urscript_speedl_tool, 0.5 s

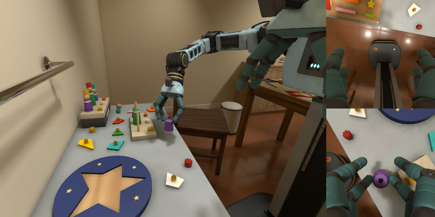R 23 264 533, -15 87 -48, -96 0 29, 42, tips 19 -29 131, 19 30 131, -19 22 133, -19 -21 134. L 189 72 238, 0 100 0, -39 0 92, 112, tips 19 66 131, 19 -66 131, -19 -66 131, -19 66 131. Base. Camera 368, 1 39 92, 100 -2 0

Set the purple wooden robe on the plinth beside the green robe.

speedl(in_tool([0.078, 0.162, -0.101, 0.05, 0.00, -0.10]), a=5) # right
rq_move(159) # right
set_thumb([0.000, 0.000, 0.000]) # right
set_index([0.000, 0.000, 0.000]) # right
set_middle([0.000, 0.000, 0.000]) # right
set_ring([0.000, 0.000, 0.000]) # right
speedl(in_tool([0.000, 0.000, 0.000, 0.00, 0.00, 0.00]), a=5) # left
rq_move(0) # left
set_thumb([0.000, 0.000, 0.000]) # left
set_index([0.000, 0.000, 0.000]) # left
set_middle([0.000, 0.000, 0.000]) # left
set_ring([0.000, 0.000, 0.000]) # left
set_base([0.000, 0.000, 0.000])
